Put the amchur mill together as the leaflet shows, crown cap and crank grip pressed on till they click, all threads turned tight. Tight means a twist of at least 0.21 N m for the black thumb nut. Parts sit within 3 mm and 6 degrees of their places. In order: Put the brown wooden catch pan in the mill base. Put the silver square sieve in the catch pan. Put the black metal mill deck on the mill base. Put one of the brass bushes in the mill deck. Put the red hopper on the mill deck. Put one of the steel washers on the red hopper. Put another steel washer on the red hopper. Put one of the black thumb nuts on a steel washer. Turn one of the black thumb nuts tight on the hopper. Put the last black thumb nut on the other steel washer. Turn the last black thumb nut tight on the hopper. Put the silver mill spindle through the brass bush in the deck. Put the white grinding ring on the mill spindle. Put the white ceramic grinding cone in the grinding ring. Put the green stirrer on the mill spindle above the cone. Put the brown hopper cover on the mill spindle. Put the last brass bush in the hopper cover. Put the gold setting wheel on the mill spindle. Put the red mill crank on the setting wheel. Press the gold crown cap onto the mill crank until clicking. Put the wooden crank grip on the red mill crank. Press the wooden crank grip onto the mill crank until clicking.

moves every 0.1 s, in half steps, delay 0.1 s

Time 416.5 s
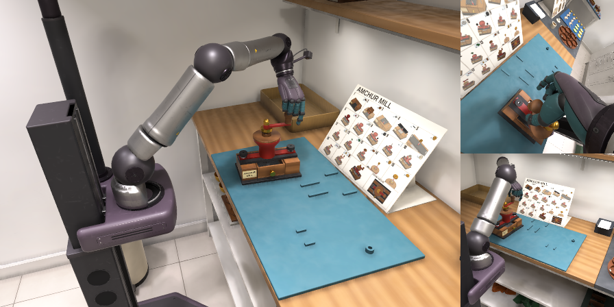C530 R546627528494598517537518409043t515507624i515586626m506543574r490540566l479539560e485562473

R498498494
R500498490
R500498486
R500498486
R500498488
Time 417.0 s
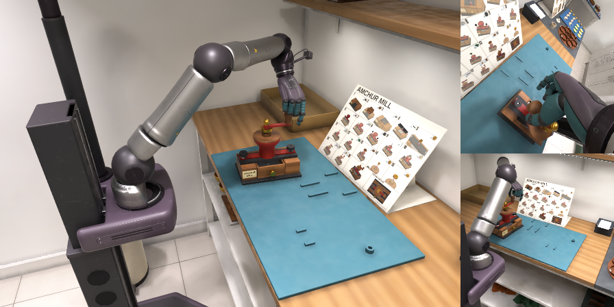C530 R547627527494598517537518409043t515507624i515586626m506543574r490540566l479539560e484562472

R500498490
hold
R500500492
hold
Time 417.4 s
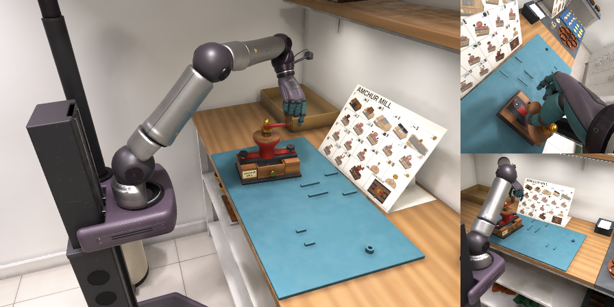C530 R547627526494598516537518409043t515507624i515586626m506543574r490540566l479539560e484562471

hold
R498498496
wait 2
R498496502
R496490508
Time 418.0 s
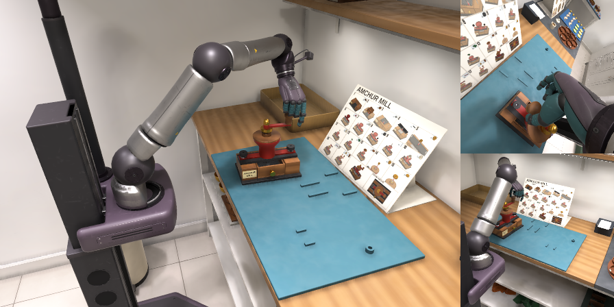C530 R547627525494598517537518409043t515507624i515586626m506543574r490540566l479539560e484561471

R496468508
R496444504
R500418482506500502500e490488490
R504406458512500504500e486480466
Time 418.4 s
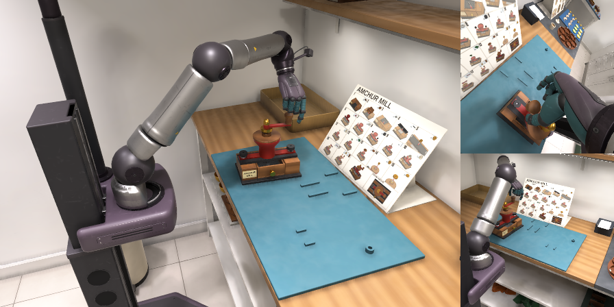C530 R547623527494598516537518409043t515507624i515586626m506543574r490540566l479539560e483561472

R510418422520502508500
R516440392526500510500
R518458376528500512500
R518470376528500512500
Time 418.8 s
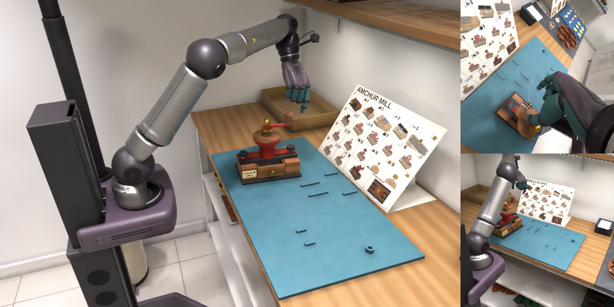C530 R548611518490596525536526410043t515507624i515586626m506543574r490540566l479539560e480557464

R514476394522500510500
R510482420516500506500e484490442
R504488448510500502500
R502494470506500502500
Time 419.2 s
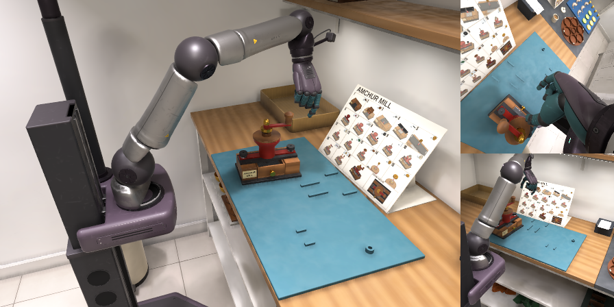C530 R551606501485592537534540415043t515507624i515586626m506543574r490540566l479539560e476553451

hold
hold
hold
hold
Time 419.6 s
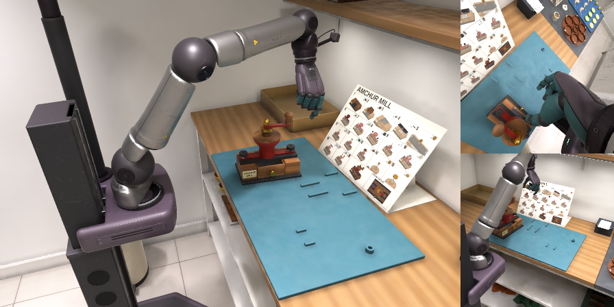C530 R551606498484591540533543416043t515507624i515586626m506543574r490540566l479539560e475553448

hold
hold
hold
hold
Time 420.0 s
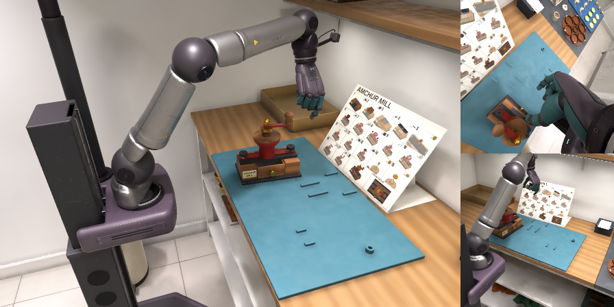C530 R551606498484591539533543416043t515507624i515586626m506543574r490540566l479539560e475553448

hold
hold
hold
hold
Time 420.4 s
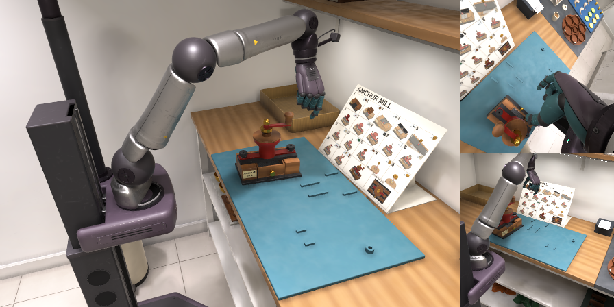C530 R551606498484591539533542416043t515507624i515586626m506543574r490540566l479539560e475553448

done
